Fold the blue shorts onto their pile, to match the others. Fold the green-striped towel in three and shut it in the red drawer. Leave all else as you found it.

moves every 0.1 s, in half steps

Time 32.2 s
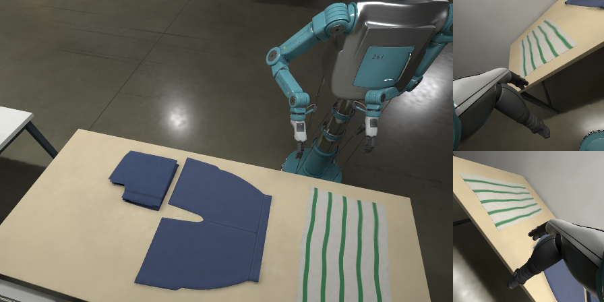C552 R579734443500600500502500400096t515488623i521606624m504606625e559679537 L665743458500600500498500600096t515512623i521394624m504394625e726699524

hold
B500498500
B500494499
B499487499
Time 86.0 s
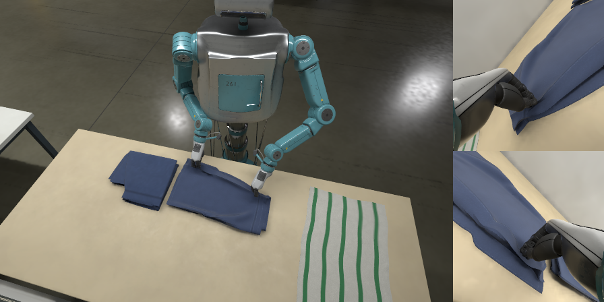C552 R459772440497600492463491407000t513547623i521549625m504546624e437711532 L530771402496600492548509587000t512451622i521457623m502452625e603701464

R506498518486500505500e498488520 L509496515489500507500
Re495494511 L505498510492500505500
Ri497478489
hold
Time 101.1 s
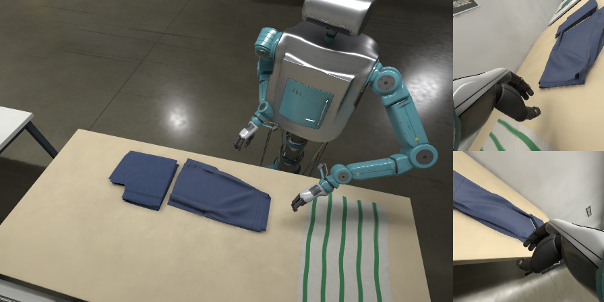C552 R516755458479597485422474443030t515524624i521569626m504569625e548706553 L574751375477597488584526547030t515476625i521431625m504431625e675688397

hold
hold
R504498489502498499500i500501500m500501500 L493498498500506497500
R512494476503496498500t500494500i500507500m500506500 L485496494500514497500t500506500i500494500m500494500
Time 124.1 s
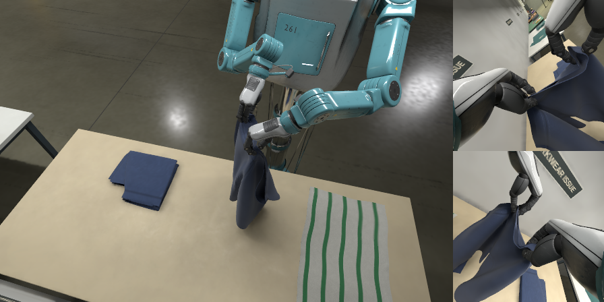C552 R513649406494599490446488416000t515545621i516558625m504559625e496646483 L517649373487599499599513509000t519457623i527445625m505449624e607621407

B507437546
B506441544
B506447540
B505455534
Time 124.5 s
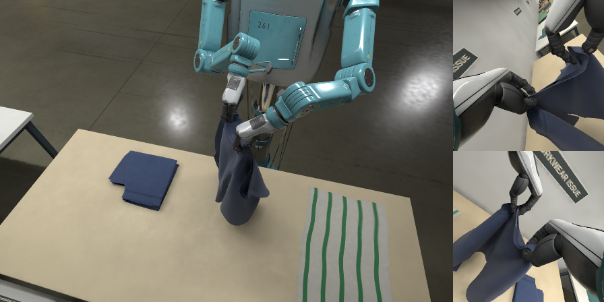C552 R498649407496599489460488409000t515545621i516558625m504559625e474646481 L507649374488599497596512524000t519457623i527445625m505449624e593621420

B503465527
B502477518
B501489508
hold
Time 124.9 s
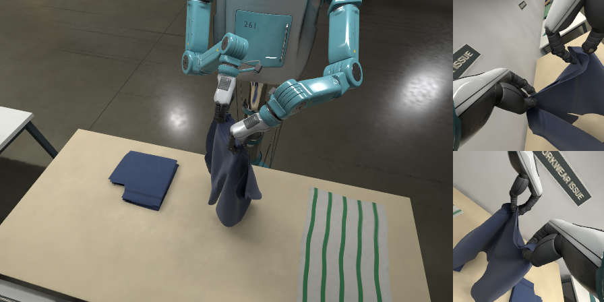C552 R493649406496599489465489407000t515545621i516558625m504559625e464646479 L504649374488599497595512530000t519457623i527445625m505449624e587621425

hold
hold
hold
hold
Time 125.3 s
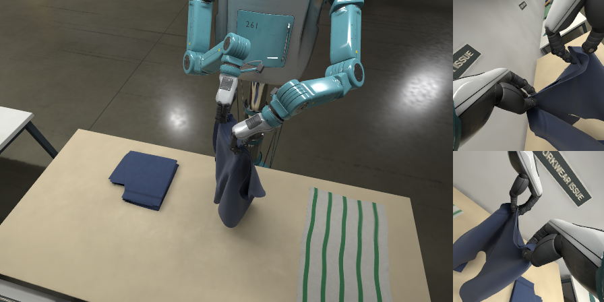C552 R494649406496599489465488407000t515545621i516558625m504559625e465646479 L505649374488599497595512530000t519457623i527445625m505449624e588621425

hold
hold
hold
hold
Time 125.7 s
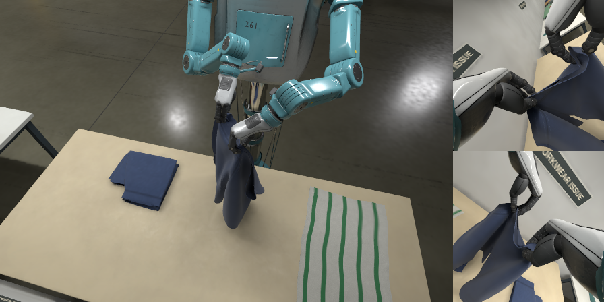C552 R494649406496599489465488407000t515545621i516558625m504559625e465646479 L505649374488599497595512530000t519457623i527445625m505449624e587621425

hold
R496500501498496501500 L501502504500498500500
R494500502498492501500 L506502506498494501500
R492500502499488503500 L509504508499490503500
